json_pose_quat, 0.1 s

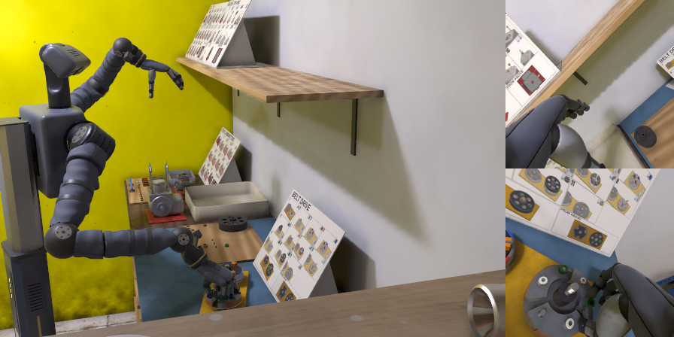R 283 -590 841, 3 -1 -100, 71 -71 3, 4, tips 18 33 107, 18 59 108, 7 44 68, -10 41 60, -21 40 54. L 469 71 1373, 25 -6 -97, -85 46 -24, 96, tips 15 12 123, 21 -106 124, 4 -106 125, -13 -107 122, -28 -104 102. Camera -460 -1789 1609, 56 79 -26, 81 -58 -1
{"right": {"position": [0.283, -0.590, 0.841], "rotation": [0.010, 0.923, 0.384, 0.013], "gripper": 0.004, "thumb": [0.018, 0.033, 0.107], "index": [0.018, 0.059, 0.108], "middle": [0.007, 0.044, 0.068], "ring": [-0.010, 0.041, 0.060], "little": [-0.021, 0.040, 0.054]}, "left": {"position": [0.469, 0.071, 1.373], "rotation": [0.092, -0.512, 0.850, -0.088], "gripper": 0.096, "thumb": [0.015, 0.012, 0.123], "index": [0.021, -0.106, 0.124], "middle": [0.004, -0.106, 0.125], "ring": [-0.013, -0.107, 0.122], "little": [-0.028, -0.104, 0.102]}}

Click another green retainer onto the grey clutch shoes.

{"right": {"position": [0.283, -0.590, 0.838], "gripper": 0.000, "thumb": [0.018, 0.034, 0.106], "index": [0.018, 0.056, 0.107], "ring": [-0.010, 0.042, 0.060], "little": [-0.021, 0.040, 0.055]}}
